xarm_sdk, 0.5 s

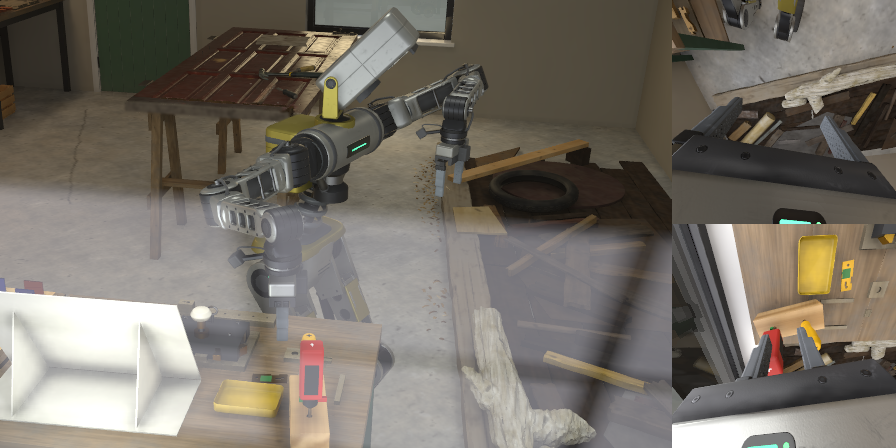R 323 -662 239, 1 1 -100, -55 83 0, 36. L 300 160 263, 0 0 -100, 0 100 0, 110. Base. Camera 1065 -1786 1027, -45 80 -39, 86 50 3
right.set_servo_cartesian([323.0, -662.0, 239.3, 179.8, 0.5, -146.5])
right.set_gripper_position(282)
left.set_servo_cartesian([299.7, 159.9, 263.2, -179.9, -0.1, -179.9])
left.set_gripper_position(850)
base.move(0.0, 0.0, 0.0)

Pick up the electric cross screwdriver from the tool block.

right.set_servo_cartesian([386.7, -665.5, 247.6, 179.9, 0.0, -145.8])
left.set_servo_cartesian([299.9, 159.9, 263.2, -179.9, -0.2, -179.9])
base.move(-0.2, 0.0, 0.0)
